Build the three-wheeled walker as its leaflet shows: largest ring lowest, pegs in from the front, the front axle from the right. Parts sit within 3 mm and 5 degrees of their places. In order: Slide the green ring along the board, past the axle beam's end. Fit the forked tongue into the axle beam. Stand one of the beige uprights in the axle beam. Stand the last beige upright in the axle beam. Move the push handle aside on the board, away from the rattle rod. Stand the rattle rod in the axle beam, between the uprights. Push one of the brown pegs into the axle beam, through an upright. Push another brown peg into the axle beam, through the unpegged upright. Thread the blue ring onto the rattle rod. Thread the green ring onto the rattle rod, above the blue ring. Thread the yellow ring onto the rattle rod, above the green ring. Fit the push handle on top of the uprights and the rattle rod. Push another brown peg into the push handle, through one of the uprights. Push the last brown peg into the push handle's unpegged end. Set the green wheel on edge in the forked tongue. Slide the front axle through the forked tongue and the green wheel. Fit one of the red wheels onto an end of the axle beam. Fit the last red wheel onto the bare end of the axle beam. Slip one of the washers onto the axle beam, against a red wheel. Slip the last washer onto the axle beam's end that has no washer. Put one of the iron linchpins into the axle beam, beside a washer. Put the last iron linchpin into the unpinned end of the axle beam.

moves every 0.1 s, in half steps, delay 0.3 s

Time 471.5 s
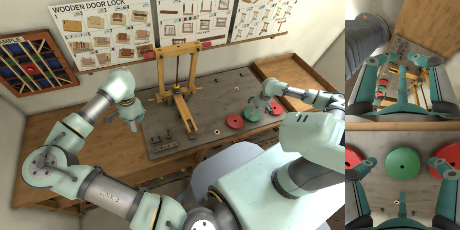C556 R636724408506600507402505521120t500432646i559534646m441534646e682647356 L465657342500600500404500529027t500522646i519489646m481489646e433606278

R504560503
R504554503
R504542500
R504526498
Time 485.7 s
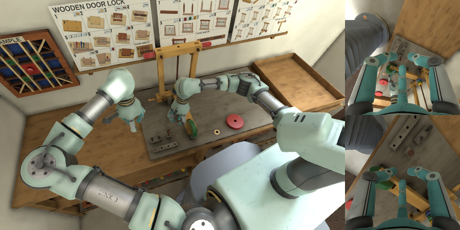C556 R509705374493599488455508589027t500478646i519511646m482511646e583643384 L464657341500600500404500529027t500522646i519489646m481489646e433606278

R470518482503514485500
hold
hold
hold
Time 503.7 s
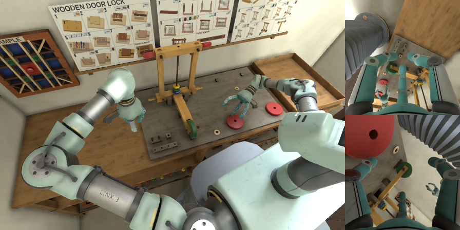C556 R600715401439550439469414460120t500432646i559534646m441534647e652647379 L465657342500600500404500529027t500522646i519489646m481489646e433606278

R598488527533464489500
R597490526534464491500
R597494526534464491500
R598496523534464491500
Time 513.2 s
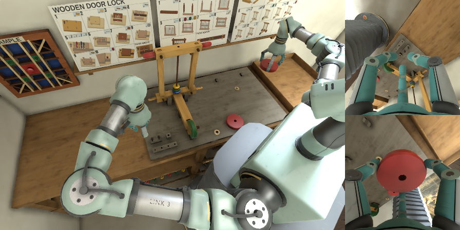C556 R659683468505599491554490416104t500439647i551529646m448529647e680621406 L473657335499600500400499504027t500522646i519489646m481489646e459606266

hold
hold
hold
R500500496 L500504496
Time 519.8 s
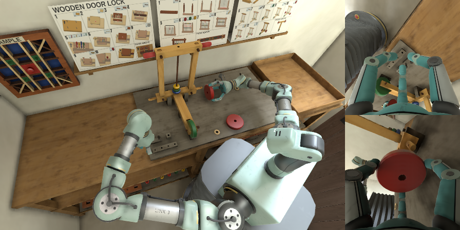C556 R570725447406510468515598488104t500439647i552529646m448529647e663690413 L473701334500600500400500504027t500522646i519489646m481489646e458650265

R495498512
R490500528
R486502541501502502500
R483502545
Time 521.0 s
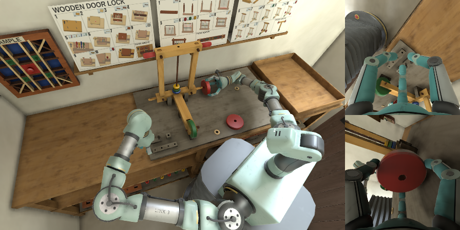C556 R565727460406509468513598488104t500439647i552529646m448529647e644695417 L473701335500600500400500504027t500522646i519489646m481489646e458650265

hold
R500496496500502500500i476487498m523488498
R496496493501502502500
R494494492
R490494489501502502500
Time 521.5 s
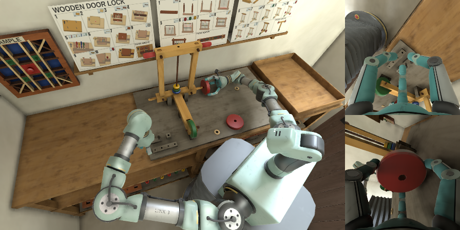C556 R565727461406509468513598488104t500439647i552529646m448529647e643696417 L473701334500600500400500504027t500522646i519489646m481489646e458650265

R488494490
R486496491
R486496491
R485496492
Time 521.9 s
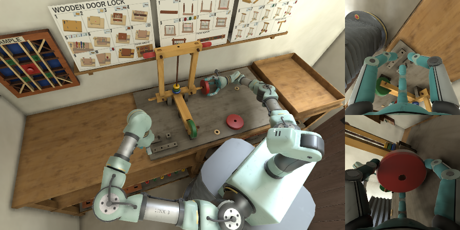C556 R564727460405508469512599488104t500439647i552529646m449529647e645696417 L473701334500600500400500504027t500522646i519489646m481489646e458650265

R486496491
R486496491
R486494491
R486496491
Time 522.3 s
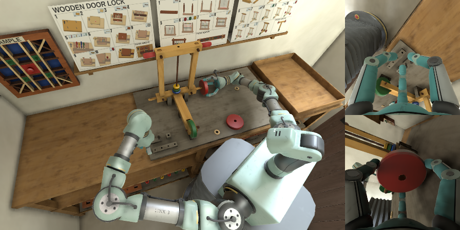C556 R561727460405508470512598488104t500439647i552529646m449529647e644696417 L473701334500600500400500504027t500522646i519489646m481489646e458650265

R486494491
R486494491
R486496491
R486496491
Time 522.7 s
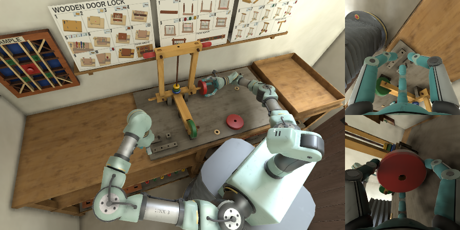C556 R559727459405508470512598488104t500439647i552529646m449529647e644696417 L473701334500600500400500504027t500522646i519489646m481489646e458650265

R486496491
R486496491
R486496491
R486496491
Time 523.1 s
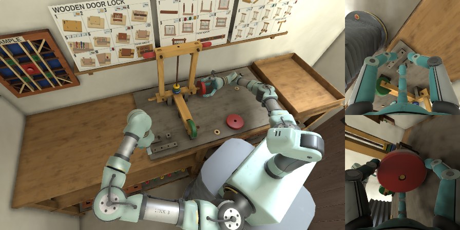C556 R557727458405508470512598488104t500439647i552529646m449529647e644696417 L473701334500600500400500504027t500522646i519489646m481489646e458650265

R486496491
R485496492
R485496492
R485496492
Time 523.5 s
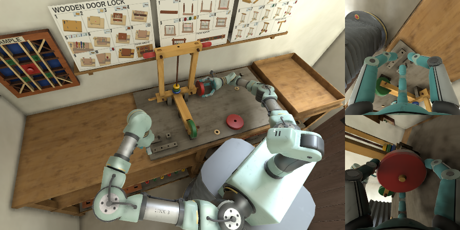C556 R555727457405508470512598488104t500439647i552529646m449529647e643696417 L473701334500600500400500504027t500522646i519489646m481489646e458650265

R486494491
R486494491
R486494491
R487496493
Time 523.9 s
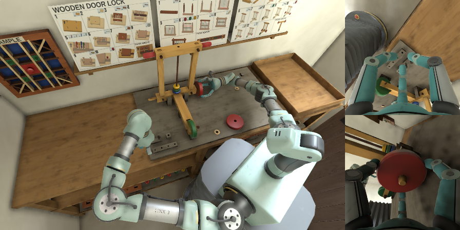C556 R552727457405508470512598488104t500439647i552529646m449529647e642697417 L473701334500600500400500504027t500522646i519489646m481489646e458650265

R489496492
R493496495
hold
hold
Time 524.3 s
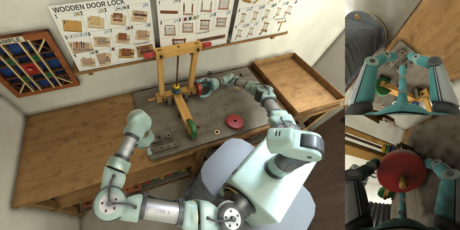C556 R550727456405508469512598488104t500439647i552529646m449529647e641697417 L473701334500600500400500504027t500522646i519489646m481489646e458650265

Rt500509500i488493500m512494500 L500470496t500509500i508495500m493495500
Rt500499500i500500501m500500501 L500446496t500517500i515491500m485491500
Rt500498500i501501500m499501500 L501444497t500524500i521488500m480488500
Rt500497500i502501500m498501500 L501464497t500525500i523487500m477487500
Rt500496500i503501500m497501500 Lt500526500i524486500m476486500
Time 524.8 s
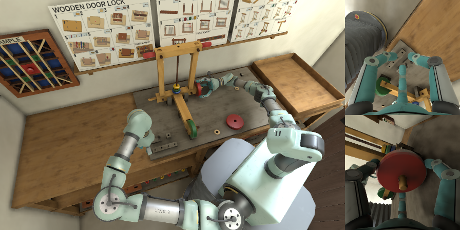C556 R550727456405508469512598488105t500439647i552529646m448530647e641697417 L473699334500600500400500504037t500527647i522487646m477487646e459647265

R501496497t500495500i505503500m495503500 Lt500521500i520489500m480489500
R513496500t500497500m496502500
R530494505i502502500
R551492511499500498500
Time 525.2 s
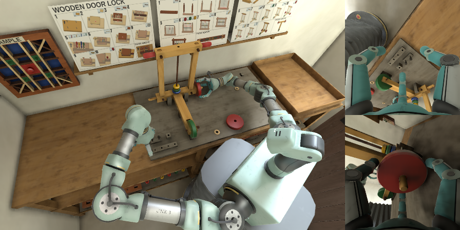C556 R550727456405508469512599488112t500434647i555531647m445531647e641697417 L473693334500600500400500504101t500560647i550471647m449471647e460645265

R564490514496500497500
R566488510493502490500
R562484506488506481500
R550480496482508474500
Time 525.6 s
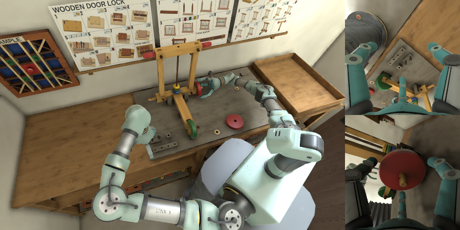C556 R554726457405508470513598488118t500433647i558533647m442533647e644696417 L473693334500600500400500504119t500568647i559467647m441467647e460645265

R542476489478510466500
R537474485476512463500t500501500
R534474482475514461500
R531472481477514460500
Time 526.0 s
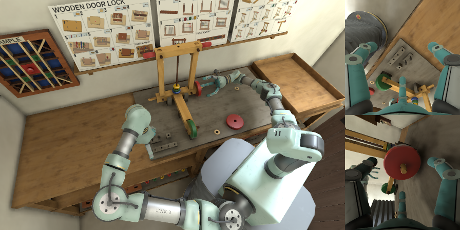C556 R564724459405516472522596480118t500433647i558533647m442533647e653690416 L473693334500600500400500504119t500568647i559466647m441467647e460645265

R528472481477514460500
R528472481479516459500
R527472479480516458500
R525470478480518458500
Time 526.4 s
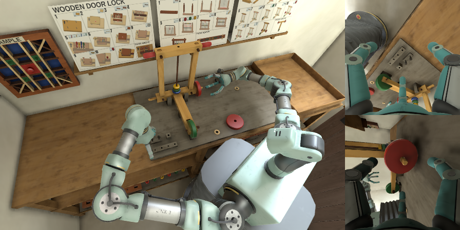C556 R569721456409532475539585465118t500433647i558533647m442533647e663681415 L473693334500600500400500504119t500568647i559466647m441467647e460645265

R522470477482518457500
R521470475483518459500
R518470475485520458500
R517468473485520458500
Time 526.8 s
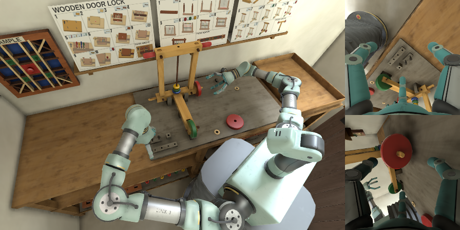C556 R574718454416550478553570452118t500433647i558533647m442533647e669674413 L473693334500600500400500504119t500568647i559466647m441467647e460645266

R515468472487522457500
R515468472487522459500
R514468470489524458500
R510470468490526460500e487464505
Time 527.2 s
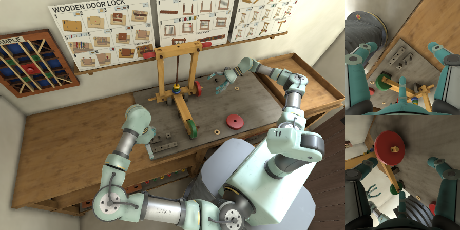C556 R577714450427566482562552441118t500433647i558533647m442533647e671669412 L473693334500600500400500504119t500568647i559466647m441467647e460645266

R507470467492526459500e483462507
R506470465492528459500e478464509
R505470463495528460500
R504472460496530462500
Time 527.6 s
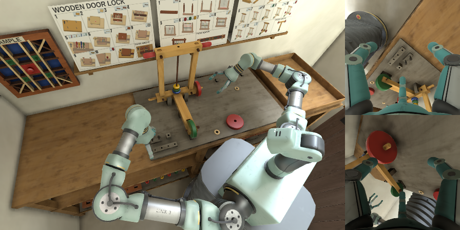C556 R580710445442580486563533430118t500433647i558533647m442533647e671663412 L473693334500600500400500504119t500568647i559466647m441467647e460645266

R502474461497532463500
R501476459497534465500
R498476458497536465500
R499478455498536467500
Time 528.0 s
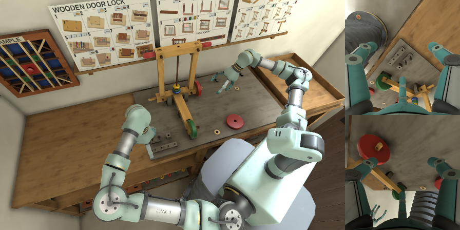C556 R581706440458591491556518419118t500433647i558533647m442533647e668659413 L473693334500600500400500504119t500568647i559466647m441467647e460645266

R496478454498538470500
R497482452498538471500
R495484453498540474500
R494486451499542476500
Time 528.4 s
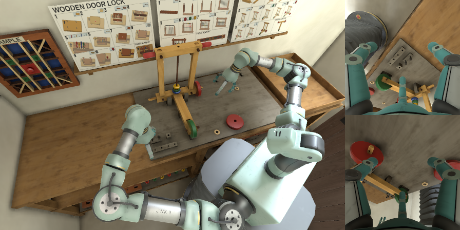C556 R581703434475597496541507409118t500433647i558533647m442533647e662654415 L473693334500600500400500504119t500568647i559466647m441467647e460645266

R494488451499542476500
R494490451499542480500
R495492455498538483500
R497494463498530488500
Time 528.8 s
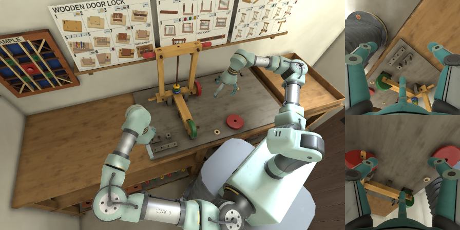C556 R581701427489599500521502402118t500433647i558533647m442533647e656649416 L473693334500600500400500504119t500568647i559466647m441467647e460645266

R498494474500522491500
R501496484500512496500
hold
hold
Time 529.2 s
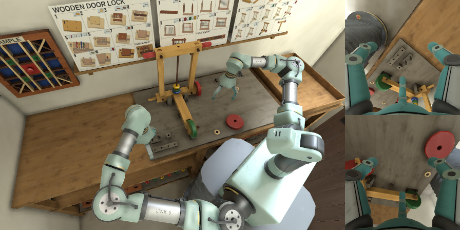C556 R580701420498600500500500400118t500433647i558533647m442533647e652647417 L473693334500600500400500504119t500568647i559466647m441467647e460645265

hold
hold
hold
hold
R500498500 L498498496
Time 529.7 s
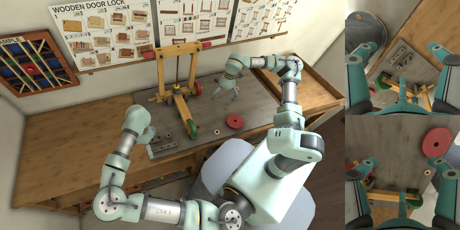C556 R581700419500600500497500400118t500433647i558533647m442533647e651647417 L473693334500600500400500504119t500568647i559466647m441467647e460645265

hold
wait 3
B500501498
B499502492
B498505483
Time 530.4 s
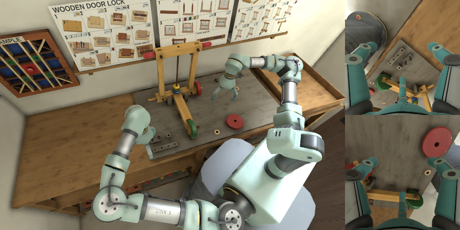C556 R580701419500600500497500400118t500433647i558533647m442533647e651647417 L472693334500600500400500504119t500568647i559466647m441467647e460645265

B496508473
B495511464
B495513456
B494515448
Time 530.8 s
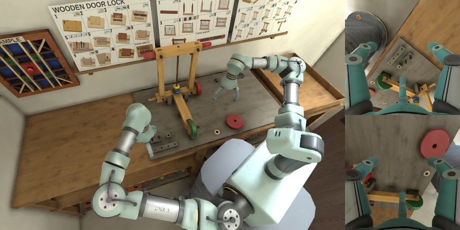C556 R585701418500600500493500400118t500433647i558533647m442533647e656647413 L474693338500600500400500508119t500568647i559466647m441467647e458645269

B493517440
B492519434
B492521428
B492523423
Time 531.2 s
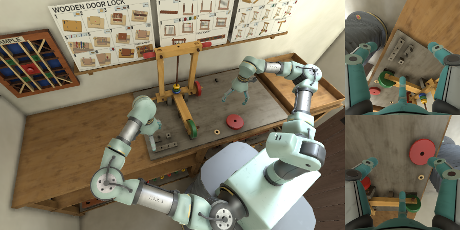C556 R601701412500600500478500402118t500433647i558533647m442533647e671647397 L479693349500600500403500522119t500568647i559466647m441467647e454645283

B491524419
B491525416
B491525414
R501498497 B491526413
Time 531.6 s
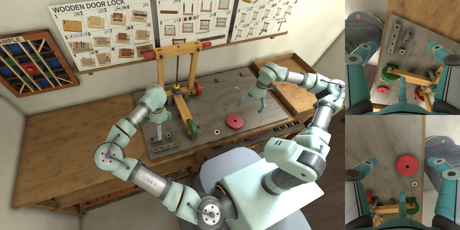C556 R624701399499600500458500409118t500433647i558533647m442533647e688647369 L491693363500600500410500543119t500568647i559466647m441467647e452645305

B490525414
B490525415
B491524417
B492524421
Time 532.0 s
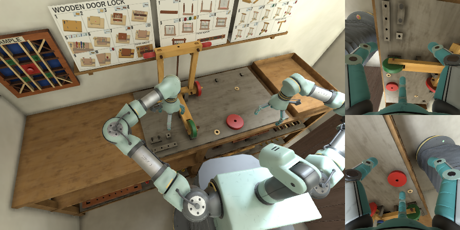C556 R645701379500600500437500423118t500433647i558533647m442533647e700647334 L507693377500600500423500564119t500568647i559466647m441467647e455645330

B492522425
B492521430
B493519436
B493517444
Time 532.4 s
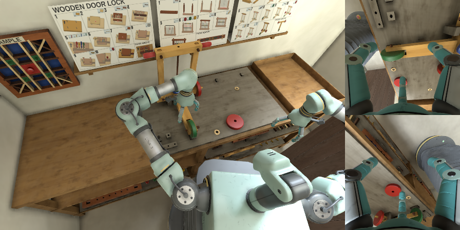C556 R659701356500600500421500439118t500433647i558533647m442533647e702647300 L525693385500600500439500579119t500568647i559466647m441467647e463645352

B494514451
B495511459
B496509468
B497507478
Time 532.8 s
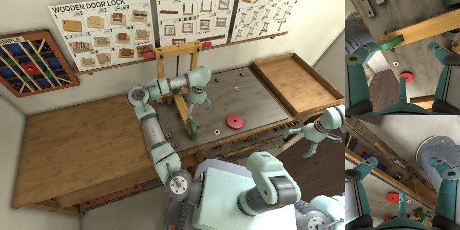C556 R666701337500600501412500453118t500433647i558533647m442533647e700647275 L538693389500600500453500588119t500568647i559466647m441467647e472645366

B499504487
hold
hold
hold
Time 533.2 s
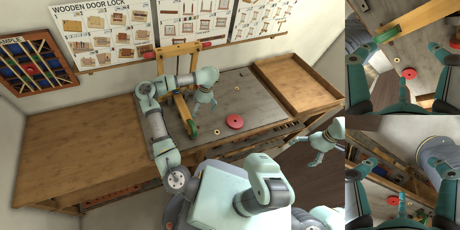C556 R668701329500600501409500459118t500433647i558533647m442533647e697647265 L544693390500600501460500592119t500568647i559466647m441467647e477645371

hold
hold
hold
hold
